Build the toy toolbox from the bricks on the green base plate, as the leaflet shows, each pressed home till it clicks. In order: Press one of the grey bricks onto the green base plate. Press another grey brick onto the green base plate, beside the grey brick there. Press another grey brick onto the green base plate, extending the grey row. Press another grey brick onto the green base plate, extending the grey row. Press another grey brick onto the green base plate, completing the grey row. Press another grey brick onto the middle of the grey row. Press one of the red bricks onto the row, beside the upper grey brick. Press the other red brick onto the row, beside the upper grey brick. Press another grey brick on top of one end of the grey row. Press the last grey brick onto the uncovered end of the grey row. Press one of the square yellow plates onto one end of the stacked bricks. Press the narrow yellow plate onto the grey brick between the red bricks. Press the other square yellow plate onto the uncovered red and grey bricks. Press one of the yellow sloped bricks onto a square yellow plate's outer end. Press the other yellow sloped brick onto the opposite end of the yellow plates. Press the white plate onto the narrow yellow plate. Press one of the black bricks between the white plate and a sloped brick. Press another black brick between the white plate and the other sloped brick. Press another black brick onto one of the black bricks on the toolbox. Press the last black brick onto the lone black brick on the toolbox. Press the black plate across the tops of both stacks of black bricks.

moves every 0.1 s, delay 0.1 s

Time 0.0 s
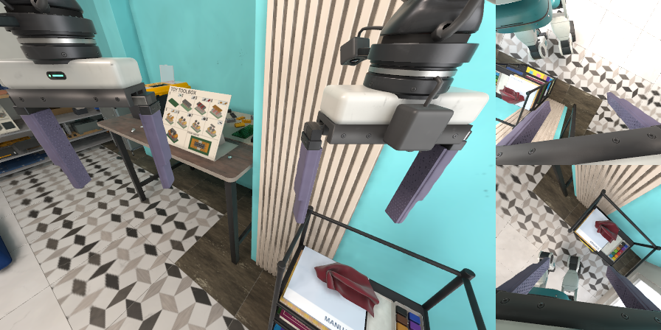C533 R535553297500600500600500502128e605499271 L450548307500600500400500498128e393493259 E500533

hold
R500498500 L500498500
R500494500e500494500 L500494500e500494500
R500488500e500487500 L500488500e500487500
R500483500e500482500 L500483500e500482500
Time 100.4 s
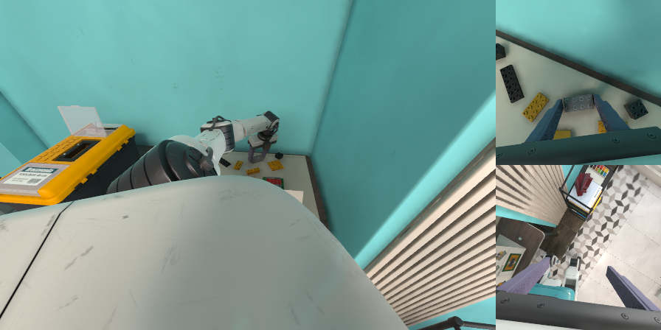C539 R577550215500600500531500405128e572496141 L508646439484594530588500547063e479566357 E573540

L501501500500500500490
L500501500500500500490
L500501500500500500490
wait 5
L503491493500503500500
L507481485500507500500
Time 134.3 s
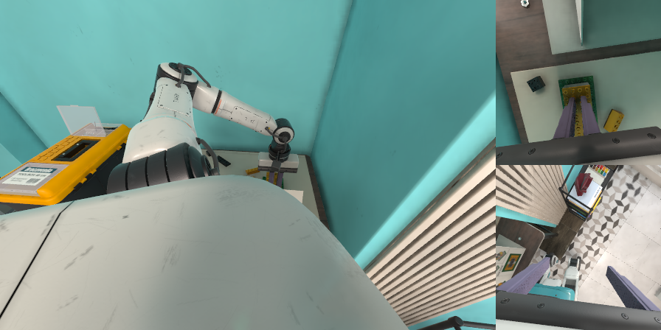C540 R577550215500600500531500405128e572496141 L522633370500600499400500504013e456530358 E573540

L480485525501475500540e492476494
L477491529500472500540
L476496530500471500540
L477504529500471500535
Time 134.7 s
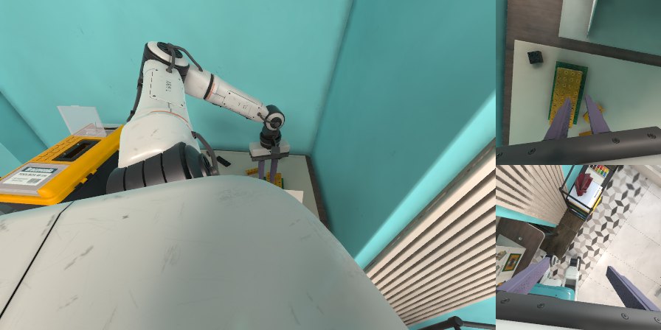C539 R577550215500600500531500405128e572496141 L514628379500600500404500470043e454523356 E573540

L479512527500471500500
L482522523500471500500
L486529517500473500500
L492526510501479500500
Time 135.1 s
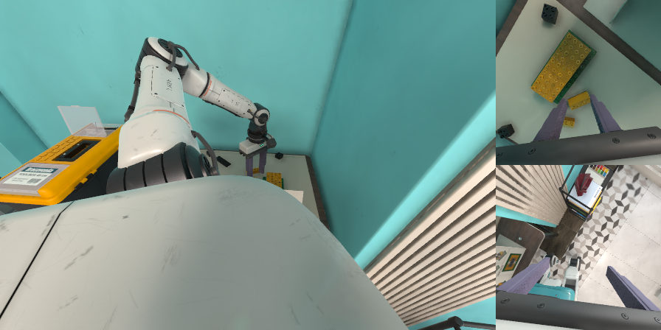C539 R577550215500600500531500405128e572496141 L504635392500600499431500428056e454525357 E573540

L496517505501487500500
L498508502500494500500
L500503500500498500500
hold
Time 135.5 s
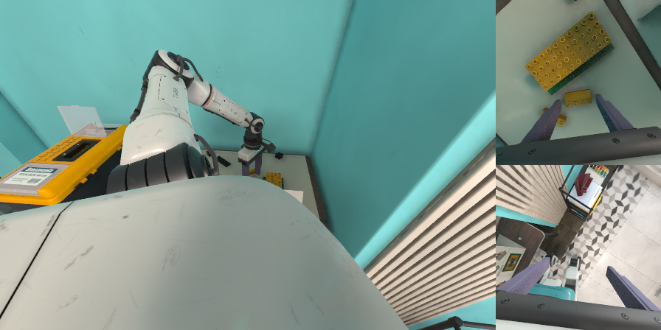C539 R577550215500600500531500405128e572496141 L502641394500600500445500416078e455528358 E573540

hold
hold
hold
L500507500
L501514500
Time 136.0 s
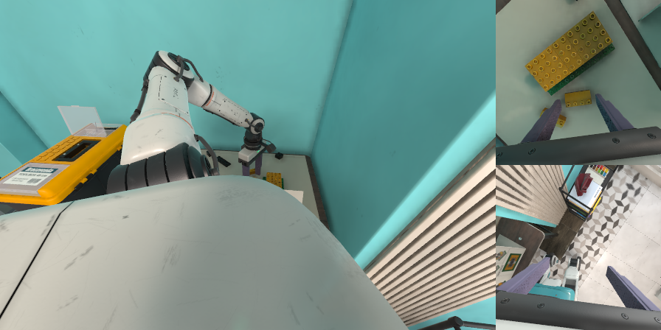C539 R577550215500600500531500405128e572496141 L503641394500600500445500416078e455528358 E573540

L501516500
L501513500500500500460
L500508500500500500460
L500504500501500500460
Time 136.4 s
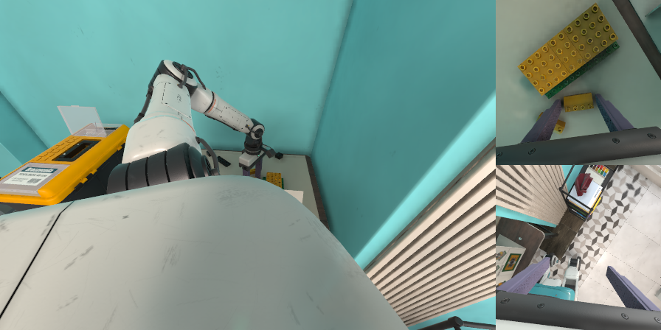C539 R577550215500600500531500405128e572496141 L503648394500600499445500416078e456534359 E573540

hold
L499501500500500501460
L499501500500500500490
L500501500500500500490
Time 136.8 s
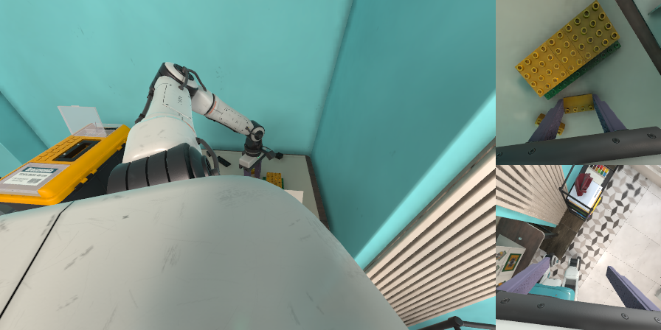C539 R577550215500600500531500405128e572496141 L503649394500600500445500417063e456534359 E573540

L500501500500500500490
hold
hold
hold
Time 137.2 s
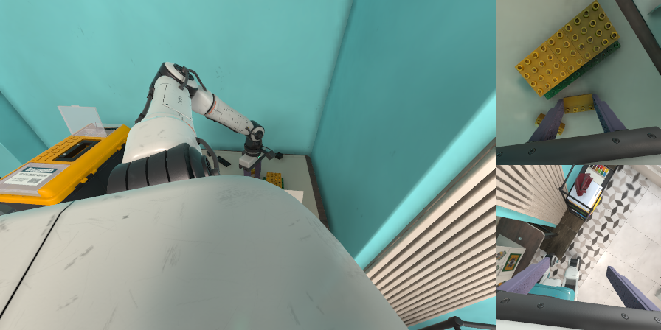C539 R577550215500600500531500405128e572496141 L503649394500600500445500417063e456534359 E573540

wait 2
L500489500
L501476499500503500500
L505468493500513500500
L510468485499522500500
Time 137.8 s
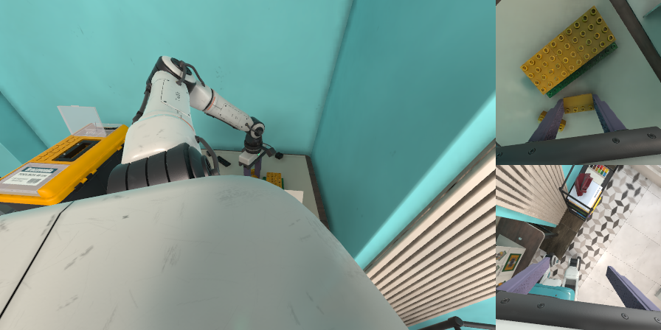C540 R577550215500600500531500405128e572496141 L503643394500600501443501418063e455530358 E573540

L514471479499527501500
L516475475500528501500
L518480473500527500500
L519483471499527500500
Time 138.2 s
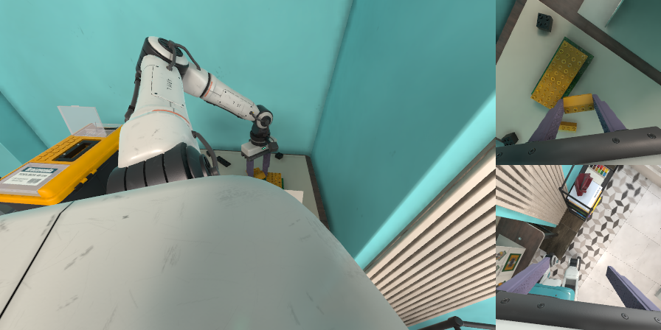C540 R577550215500600500531500405128e572496141 L509630385500600501416500445063e453521356 E573540

L520488469499527500500
L521494469499527500500
L520504470499527500500
L517513473500525500500
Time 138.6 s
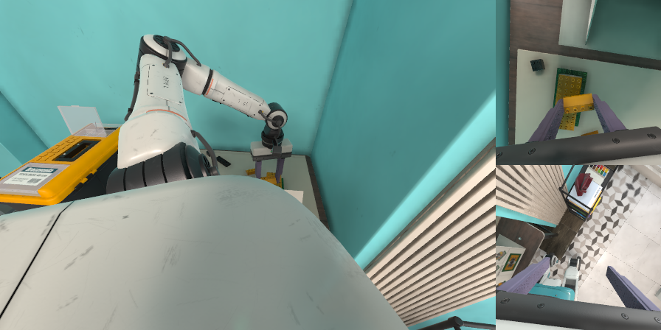C539 R577550215500600500531500405128e572496141 L518625372500600500401500485063e454522356 E573540

L510519484500515499500
L504519495500505499500
L500512500
hold
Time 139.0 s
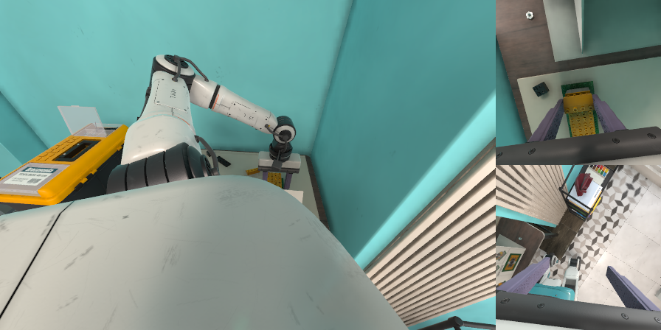C539 R577550215500600500531500405128e572496141 L523633364500600500400500509063e456531358 E573540

hold
hold
L500502500499500500500
L500504500
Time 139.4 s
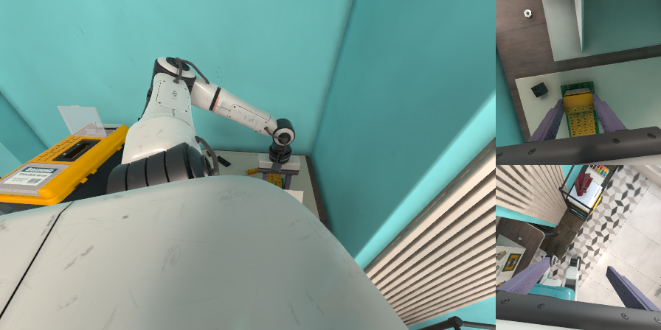C539 R577550215500600500531500405128e572496141 L523633365500600500400500509063e456531359 E573540

L500505500
L500505500
L500507500
L500508500
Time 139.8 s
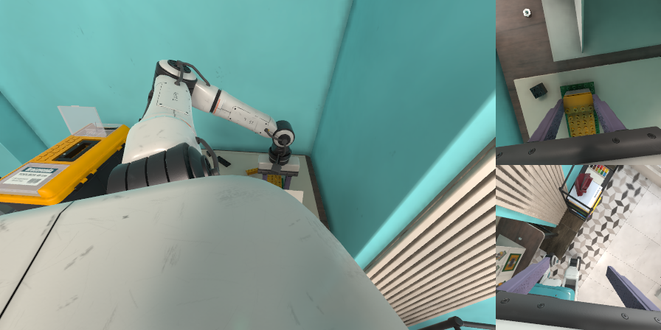C539 R577550215500600500531500405128e572496141 L523635364501600499400501509063e456533359 E573540

L500512500
L500516499
L499514499
L499514499
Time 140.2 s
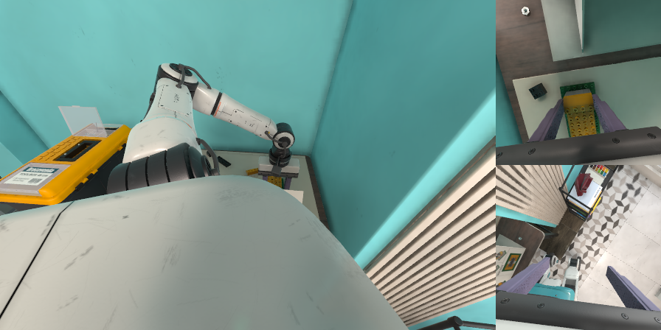C539 R577551215500600500531500405128e573496142 L523636365500600500400500509063e457534360 E573540

hold
hold
L500507500499500500510
L500502500499500500515
L500500500
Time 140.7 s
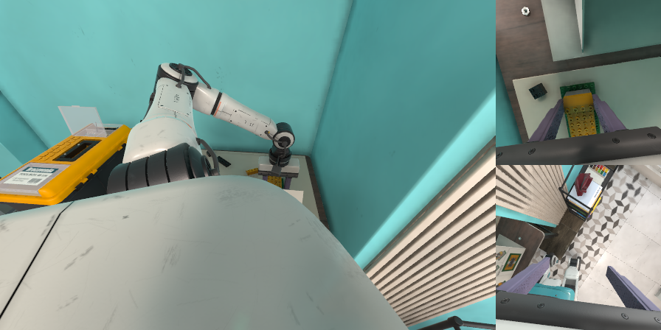C539 R577550215500600500531500405128e572496141 L523636365500600500400500509063e457534359 E573540

hold
hold
L500498500
L500488500
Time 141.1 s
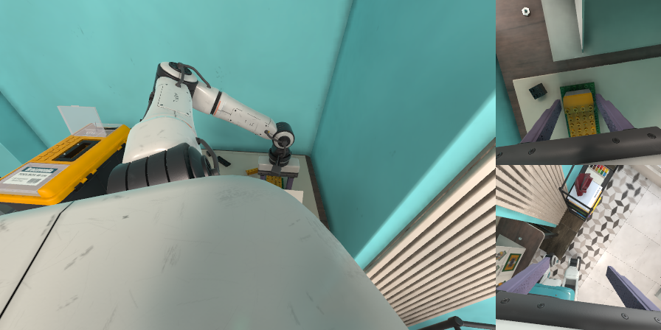C539 R577550215500600500531500405128e572496141 L523636364500600499400500509078e457533359 E573540

L499478503500499500500
L494476517500496500500
L488482532500492501500
L485492542500490500500
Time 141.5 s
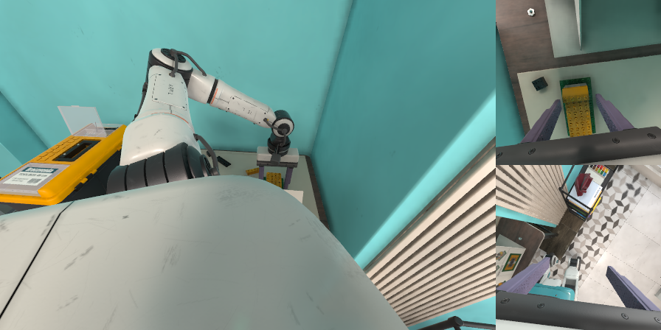C539 R577550215500600500531500405128e572496141 L521627370500600500400500505078e455527358 E573540

L484501546500489500500
L483507547500489500500
L482511546500489500500
L483514546501489500500
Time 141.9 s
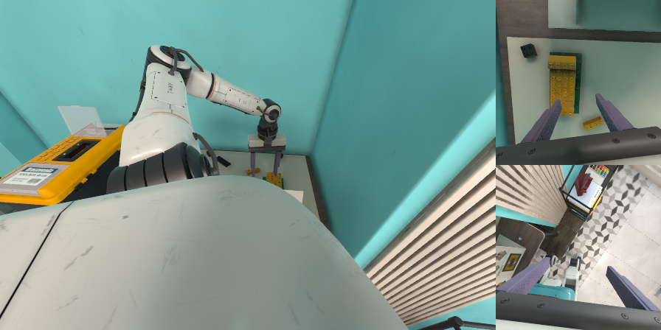C539 R577550215500600500531500405128e572496141 L512628392500600499401500486078e455527358 E573540

L484516545501489501500
L485520544501489501500
L486523541501489500500
L490521529501491500500
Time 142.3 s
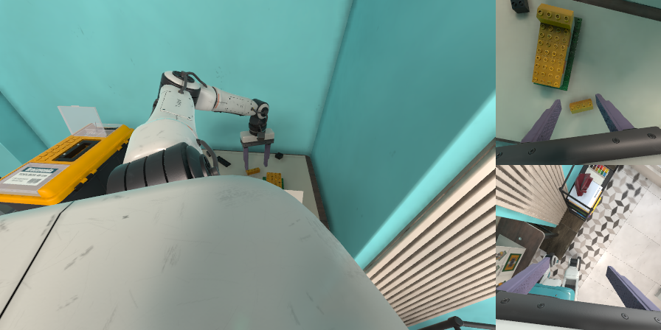C539 R577550215500600500531500405128e572496141 L506636409500600499404500471078e457538359 E573540

L494516517502494501500
L498508508
L499503502
hold
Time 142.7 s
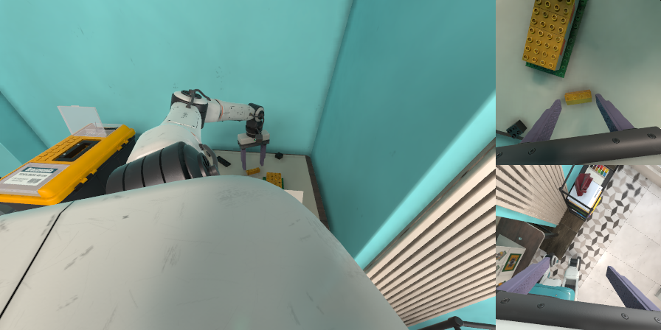C539 R577550215500600500531500405128e572496141 L503641416500600500407500464078e461548360 E573540

L500500500500500500500
hold
hold
L500507500
L500514499
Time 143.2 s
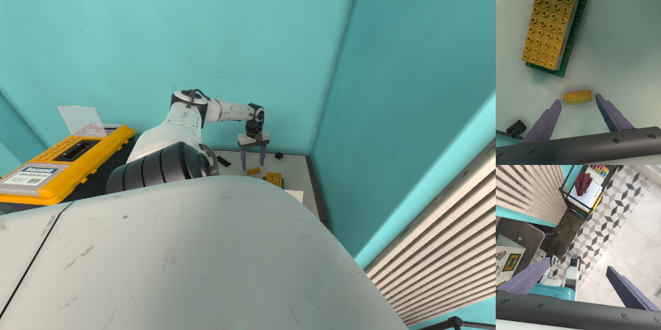C539 R577550215500600500531500405128e572496141 L503643416500600500407500464078e461549360 E573540

L501516499
L501514500500500500460
L500508500500500500460
L500504500500500500460
